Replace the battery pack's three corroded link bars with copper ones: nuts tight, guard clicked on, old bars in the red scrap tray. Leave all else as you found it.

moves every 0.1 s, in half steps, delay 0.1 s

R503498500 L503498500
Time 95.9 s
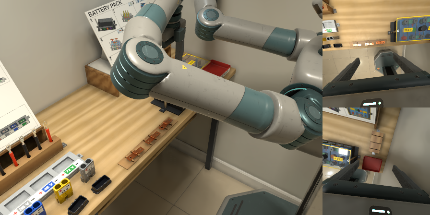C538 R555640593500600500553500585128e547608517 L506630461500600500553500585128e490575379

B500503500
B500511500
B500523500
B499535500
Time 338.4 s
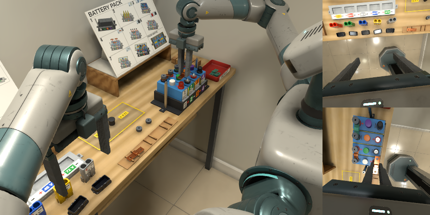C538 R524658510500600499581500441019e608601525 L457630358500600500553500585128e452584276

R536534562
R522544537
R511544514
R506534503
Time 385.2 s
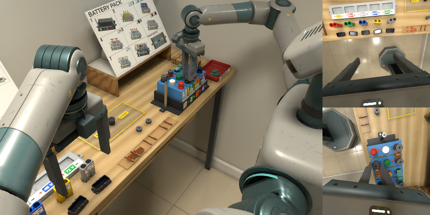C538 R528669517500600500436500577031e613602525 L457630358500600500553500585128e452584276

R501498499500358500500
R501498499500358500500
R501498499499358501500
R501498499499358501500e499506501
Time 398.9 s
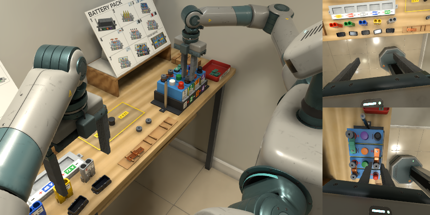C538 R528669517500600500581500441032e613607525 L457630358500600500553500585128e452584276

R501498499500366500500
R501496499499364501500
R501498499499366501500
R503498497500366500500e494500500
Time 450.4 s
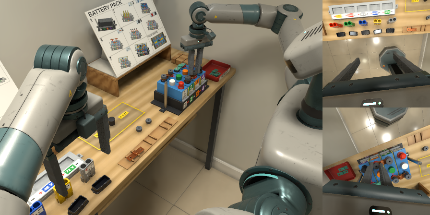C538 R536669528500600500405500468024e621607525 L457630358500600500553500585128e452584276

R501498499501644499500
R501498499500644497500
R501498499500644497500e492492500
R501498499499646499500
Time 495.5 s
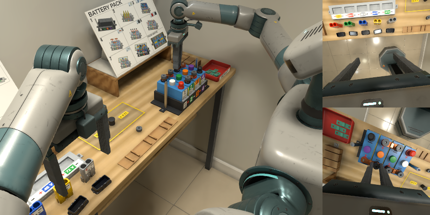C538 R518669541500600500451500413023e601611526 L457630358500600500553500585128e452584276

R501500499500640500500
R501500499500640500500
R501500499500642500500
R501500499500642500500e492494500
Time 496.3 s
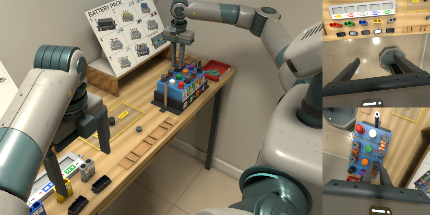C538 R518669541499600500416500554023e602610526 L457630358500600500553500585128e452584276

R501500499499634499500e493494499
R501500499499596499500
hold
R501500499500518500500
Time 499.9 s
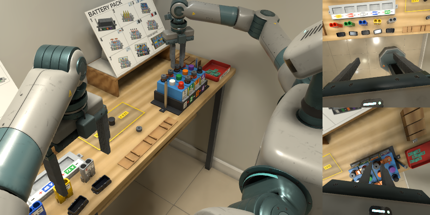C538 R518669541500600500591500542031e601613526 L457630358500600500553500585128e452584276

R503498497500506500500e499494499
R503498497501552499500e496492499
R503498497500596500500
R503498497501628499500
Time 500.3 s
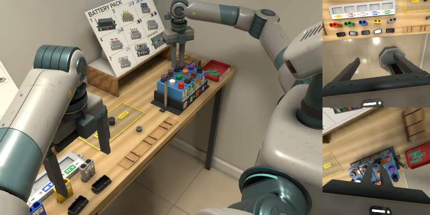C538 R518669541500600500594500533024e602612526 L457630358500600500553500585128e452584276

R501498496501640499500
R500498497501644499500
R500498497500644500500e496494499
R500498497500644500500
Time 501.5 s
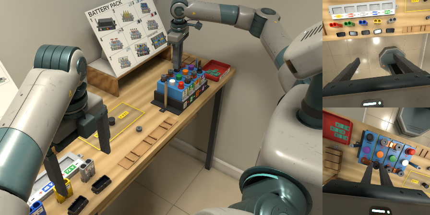C538 R518669541500600500447500415024e602611526 L457630358500600500553500585128e452584276

R501498499500644500500
R501498499500644500500
R501498499500644500500
R501498499500644500500e492494500
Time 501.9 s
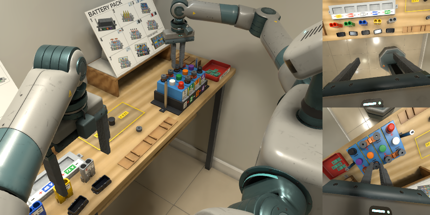C538 R518669541500600500402500482024e602611526 L457630358500600500553500585128e452584276

R501498499500644500500
R501498499500644500500
R501498499499644499500
R501498499499644499500e493494499
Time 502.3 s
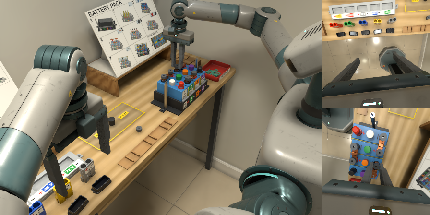C538 R518669541499600500421500561024e602610526 L457630358500600500553500585128e452584276

R501498499500638500500
R501498499500598500500
R501498499499554499500
hold
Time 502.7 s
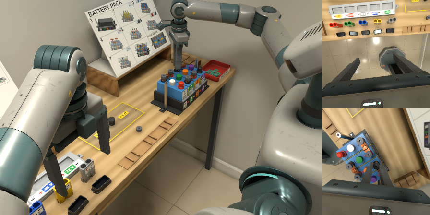C538 R518669541499600500479500598024e602609526 L457630358500600500553500585128e452584276

hold
hold
hold
R503498497500496500510
R503496497500484500507
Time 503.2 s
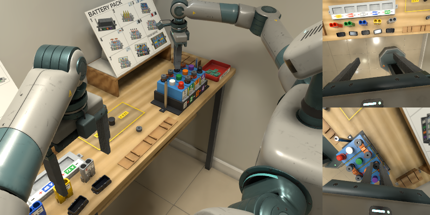C538 R518669541500600500484500599024e602609526 L457630358500600500553500585128e452584276

R503496497500446500500
R501496499499404499500
R501498499500374500500
R501498499500362500500e492502500
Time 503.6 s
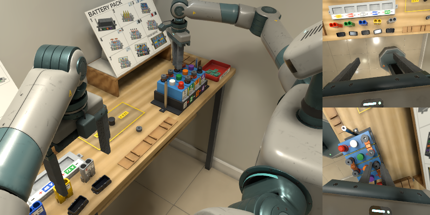C538 R518669541500600500451500587031e602609526 L457630358500600500553500585128e452584276

R501498499500358500500
R501498499500356500500
R501498499499356501500
R501498499499358501500e494502500
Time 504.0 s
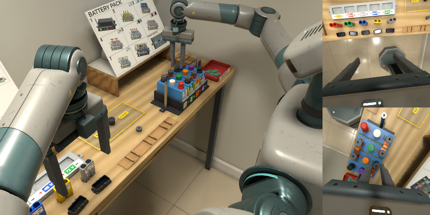C538 R518669541500600500403500524031e601610526 L457630358500600500553500585128e452584276

R501498499499358501500
R501496499501358501500
R501498499501356501500
R501498499500356500500
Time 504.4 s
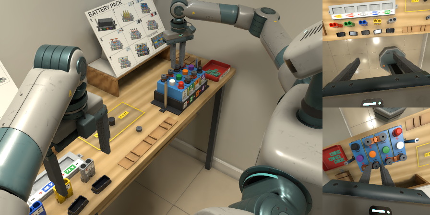C538 R518669541500600500417500445031e601610526 L457630358500600500553500585128e452584276

R501498499500358500500e492500500
R501498499500358500500
R501498499499358501500
R503498497499356501500
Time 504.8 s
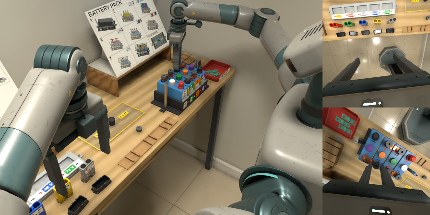C538 R518669541500600500484500401031e601611526 L457630358500600500553500585128e452584276

R503498497500356500500
R501498499500358500500e496498499
R501498499500358500500
R500496497500358500500
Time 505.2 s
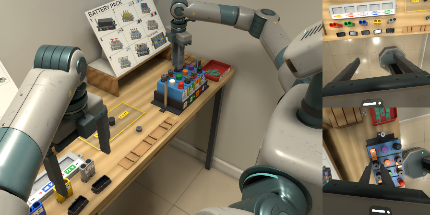C538 R518669541500600500562500422031e601612526 L457630358500600500553500585128e452584276

R500496497500356500500
R501498499500356500500
R501498499499356501500
R501498499499364501500e497500500
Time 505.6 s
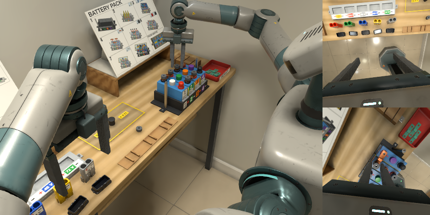C538 R518669541500600501600500493031e601612526 L457630358500600500553500585128e452584276

R501498499500400500500
R501498499500440500469
R501498499500478500500
R501498499500506500500
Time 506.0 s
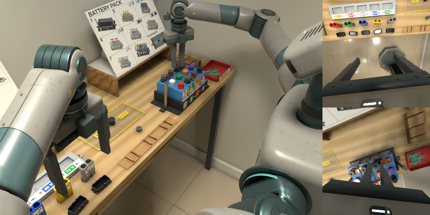C538 R518669541500600500589500546023e602612526 L457630358500600500553500585128e452584276

R501498499500552500500
R501498499500596500500
R501498499501628499500
R501498499501640499500
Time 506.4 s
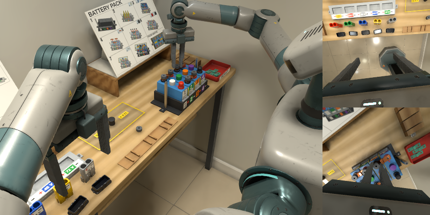C538 R518669541500600500599500516023e602612526 L457630358500600500553500585128e452584276

R501498499500642500500e492494500
R501498499500644500500
R501498499500644500500
R501498499500644500500
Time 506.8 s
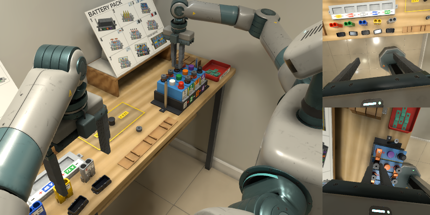C538 R518669541500600500579500438023e602612526 L457630358500600500553500585128e452584276

R501498499500644500500
R501498499500644500500e496494499
R501498499500644500500
R501498499500644500500
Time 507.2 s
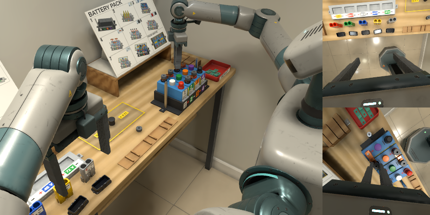C538 R518669541500600500507500400022e602612526 L457630358500600500553500585128e452584276

R501498499500644500500
R501498499500644500500
R501498499499644499500e493492499
R501498499499644499500
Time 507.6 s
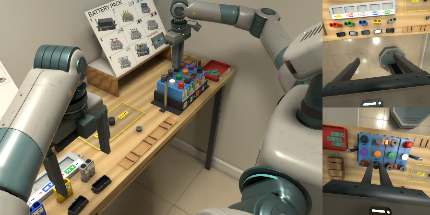C538 R518669541500600500431500428022e602611526 L457630358500600500553500585128e452584276

R501498499501644499500
R501498499501644499500
R501498499501644499500
R501498499501646499500
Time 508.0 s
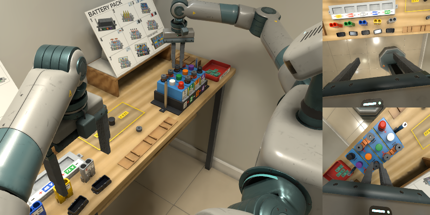C538 R518669541500600500400500502022e602610526 L457630358500600500553500585128e452584276

R501498499500644497500e493494499
R501498499499644499500
R501498499499644499500
R501498499499638499500
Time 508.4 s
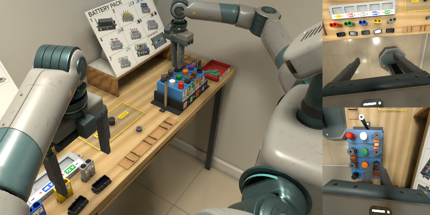C538 R518669541499600500435500576022e602610526 L457630358500600500553500585128e452584276

R501498499499598499500
R501498499500554500500
hold
hold
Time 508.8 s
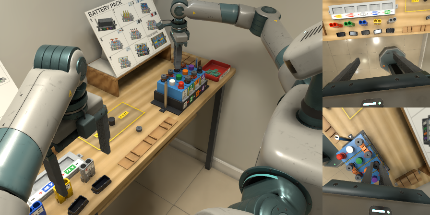C538 R518669541500600500482500598022e602609526 L457630358500600500553500585128e452584276

hold
hold
R501498499500494500510
R501498499500484500509
R501498499500446500500
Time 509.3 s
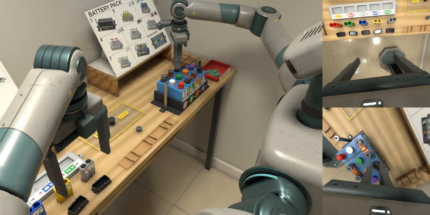C538 R518669541500600500482500598033e602609526 L457630358500600500553500585128e452584276

R503496497500406500500e494500500
R503496497500374500500
R501496499500362500500
R501498499500358500500
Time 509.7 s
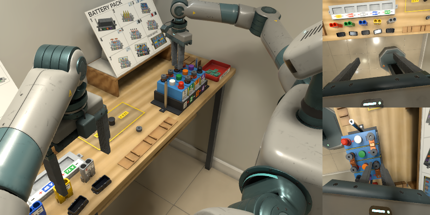C538 R518669541500600500435500576031e602610526 L457630358500600500553500585128e452584276

R500498497500356500500e489500500
R500500497500356500500
R501498499499356501500
R501498499499358501500
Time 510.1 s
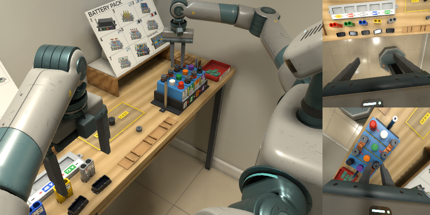C538 R518669541500600500400500503031e601610526 L457630358500600500553500585128e452584276

R501498499499358501500
R501498499501358501500e494500500
R501498499501358501500
R501498499500358500500
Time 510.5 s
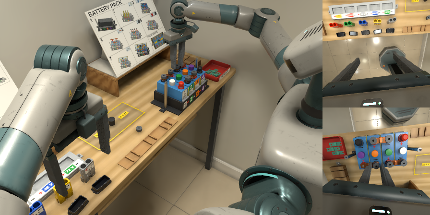C538 R518669541500600500430500429031e601611526 L457630358500600500553500585128e452584276

R501496499499356501500
R501498499500356500500
R501498499500356500500e499498499
R501498499500358500500
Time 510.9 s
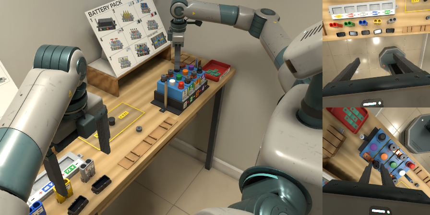C538 R518669541500600500506500400031e601612526 L457630358500600500553500585128e452584276

R501496499499358501500
R501496499499358501500
R501498499500358500500
R501498499500356500500
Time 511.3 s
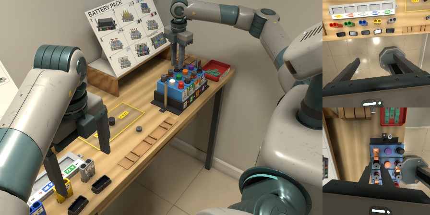C538 R518669541500600500577500436031e602612526 L457630358500600500553500585128e452584276

R501498499500356500500e494502500
R503498497500356500500
R503498497500364500500
R501498496500400500500
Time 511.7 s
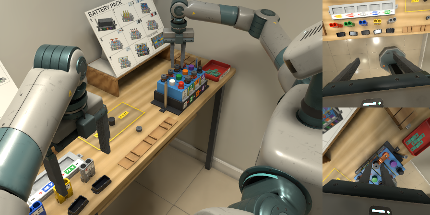C538 R518669541500600500599500514031e601612526 L457630358500600500553500585128e452584276

R500498497500440500469
R500498497500478500500
R501498499500506500500
R501498499500552500500
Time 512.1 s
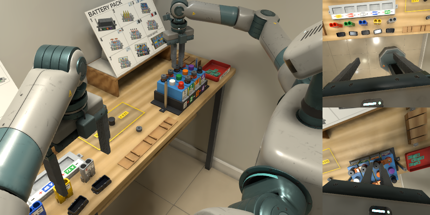C538 R518669541500600500588500547024e601613526 L457630358500600500553500585128e452584276

R501498499500596500500e499494499
R501498499500628500500
R501498499500640500500
R501498499500642500500
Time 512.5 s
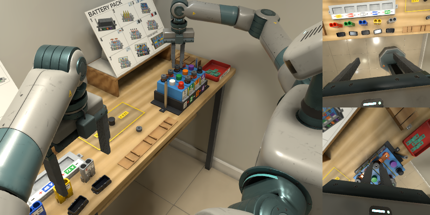C538 R518669541500600500600500496024e602612526 L457630358500600500553500585128e452584276

R501498499501644499500
R501498499501644499500e496494499
R501498499501644499500
R501498499500644500500
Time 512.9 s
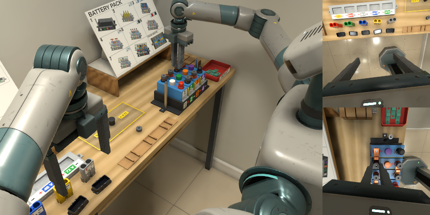C538 R518669541500600500564500423024e601612526 L457630358500600500553500585128e452584276

R501498499500644500500
R501498499500644500500
R501498499500644500500e492496500
R503498497500644500500
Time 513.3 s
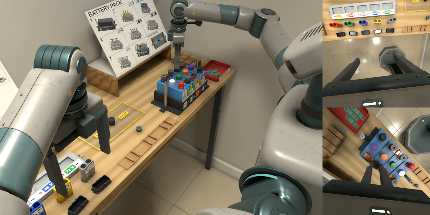C538 R518669541500600500486500401024e602612526 L457630358500600500553500585128e452584276

R503498497500644500500
R503498497499644499500
R503498497499644499500e496494499
R503498497499644499500
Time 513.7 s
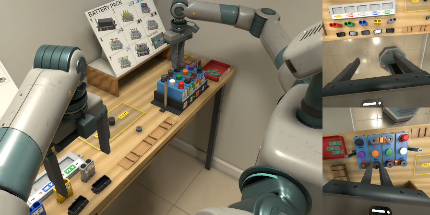C538 R518669541500600500418500443024e602611526 L457630358500600500553500585128e452584276

R503498497501644499500
R501498496501644499500
R501498496500644500500
R500498497499644499500e493494499
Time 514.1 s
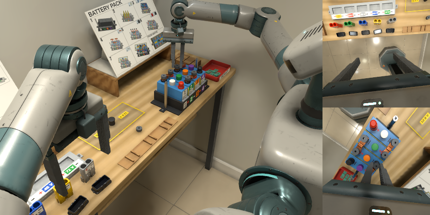C538 R518669541500600500403500523024e602610526 L457630358500600500553500585128e452584276

R500498497499644499500
R500498497499644499500
R500498497499638499500
R500498497499598499500
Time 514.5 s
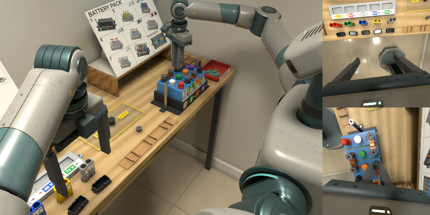C538 R518669541500600500452500588024e602609526 L457630358500600500553500585128e452584276

R500498497499554499500
hold
hold
hold
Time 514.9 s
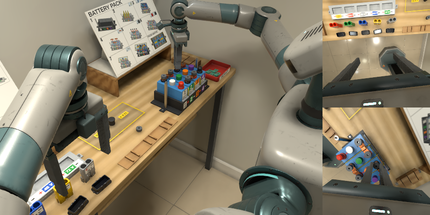C538 R518669541500600500483500599024e602609526 L457630358500600500553500585128e452584276

hold
R500498497500494500510
R500496497500484500508
R501496499500448500500
R501496499499410501500e494498500
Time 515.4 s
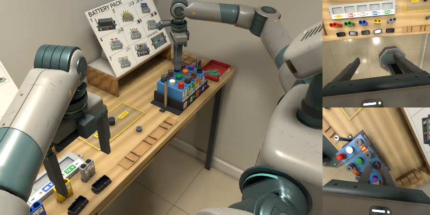C538 R518669541500600500481500598033e602609526 L457630358500600500553500585128e452584276

R504496499499380501500
R501498499499368501500
R501498499500366500500
R501498499500366500500
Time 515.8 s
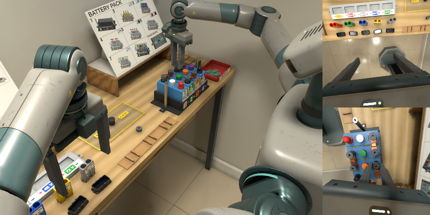C538 R518669541500600500429500571032e602609526 L457630358500600500553500585128e452584276

R501498499500366500500
R501498499500364500500e496498499
R501498499500364500500
R501496499500364503500
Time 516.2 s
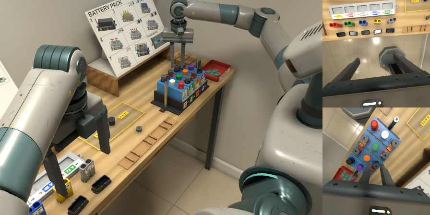C538 R518669541501600500400501501032e601611526 L457630358500600500553500585128e452584276

R501498499499366501500
R501498499499366501500
R501498499500366500500
R501498499501364501500e497500500
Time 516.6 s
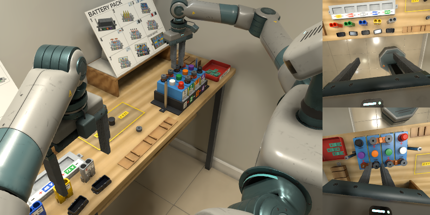C538 R518669541500600500429500430032e601611526 L457630358500600500553500585128e452584276

R501498499501364501500
R501498499500366500500
R501498499500366500500
R501498499500366500500
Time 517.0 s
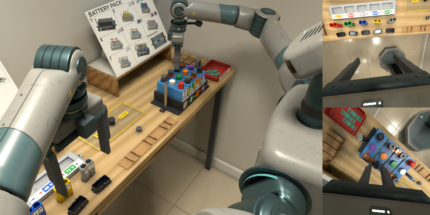C538 R518669541500600500499500400032e602611526 L457630358500600500553500585128e452584276

R501498499499364501500
R503498497499364501500e497500500
R503498497500364500500
R501498499500366500500
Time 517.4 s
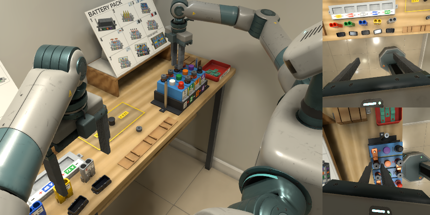C538 R518669541500600500570500428032e602612526 L457630358500600500553500585128e452584276

R500496497500366500500
R500498497500366500500
R501498499500364500500e492500500
R501498499500364500500
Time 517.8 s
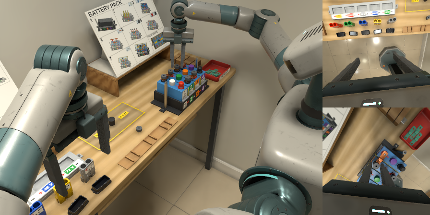C538 R518669541500600500600500498032e601612526 L457630358500600500553500585128e452584276

R501496499500366500500
R500498497500372500500
R501498499500404500500
R501498499500442500469
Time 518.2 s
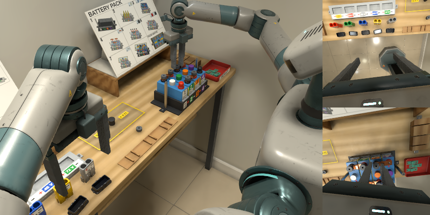C538 R518669541500600500573500569032e601613526 L457630358500600500553500585128e452584276

R501498499500480500500
R503498497500508500500
R501498499500550500500
R501498499500590500500e499494499
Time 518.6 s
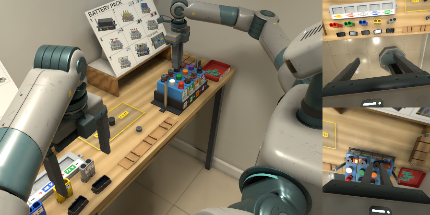C538 R518669541500600500555500583024e601613526 L457630358500600500553500585128e452584276

R501498499500620500500
R501498499500634500500
R501498499500636500500
R501498499500638500500
